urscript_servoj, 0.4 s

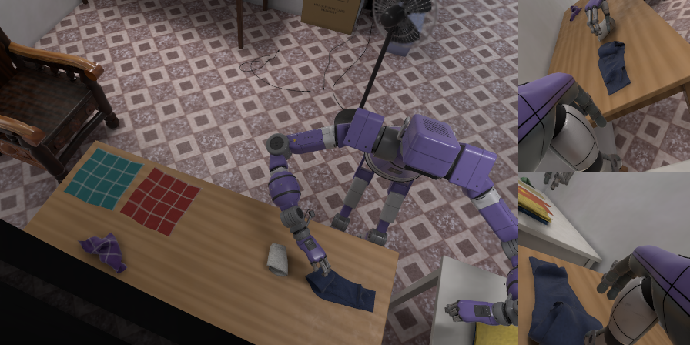R joints 75 65 -60 107 109 -26 -44, 525 -143 891, 26 40 -88, 49 73 48, 50, tips 15 15 125, 24 79 126, 6 79 125, -10 40 66. L joints 78 58 -25 88 99 -95 -54, 501 317 972, 1 0 -100, -26 97 0, 24, tips 15 -19 124, 15 -74 125, 7 -43 74, -10 -40 66. Torso joints 387. Base. Camera 964 -211 2184, -47 -21 -86, -43 90 1
servoj([1.3093, 1.1268, -1.0464, 1.8745, 1.9066, -0.4474, -0.7694]) # right
rq_move(123) # right
set_thumb([0.015, 0.015, 0.125]) # right
set_index([0.024, 0.079, 0.126]) # right
set_middle([0.006, 0.079, 0.125]) # right
set_ring([-0.010, 0.040, 0.066]) # right
servoj([1.3646, 1.0174, -0.4358, 1.5332, 1.7213, -1.6604, -0.9411]) # left
rq_move(191) # left
set_thumb([0.015, -0.019, 0.124]) # left
set_index([0.015, -0.074, 0.125]) # left
set_middle([0.007, -0.043, 0.074]) # left
set_ring([-0.010, -0.040, 0.066]) # left
set_torso([0.387])
set_base([0.000, 0.000, 0.0000])

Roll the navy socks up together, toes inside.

servoj([1.1948, 1.1354, -0.9552, 1.8631, 2.0610, -0.4172, -0.9587]) # right
set_thumb([0.015, 0.014, 0.125]) # right
